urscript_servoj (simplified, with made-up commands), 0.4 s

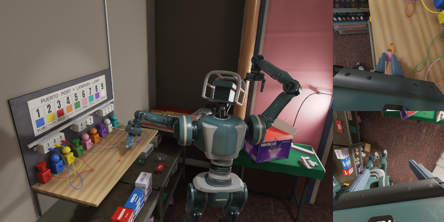R joints 2 143 34 89 -31 112 -152, 303 -285 415, 0 0 -100, 0 -100 0, 110. L joints 73 -2 73 123 -98 -79 22, 142 568 100, -47 37 -81, 63 77 -1, 16. Torso joints 495. Base. Camera -1178 366 827, 94 -3 -35, -4 -100 0
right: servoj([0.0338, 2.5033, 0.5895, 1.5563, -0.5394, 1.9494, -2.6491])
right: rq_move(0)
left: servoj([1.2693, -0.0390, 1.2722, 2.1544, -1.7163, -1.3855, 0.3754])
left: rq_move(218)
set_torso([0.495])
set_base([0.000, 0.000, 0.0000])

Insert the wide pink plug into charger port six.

left: servoj([1.3418, -0.0637, 1.2200, 2.2110, -1.6103, -1.3391, 0.0319])
left: rq_move(255)
set_base([0.000, 0.000, -0.0001])
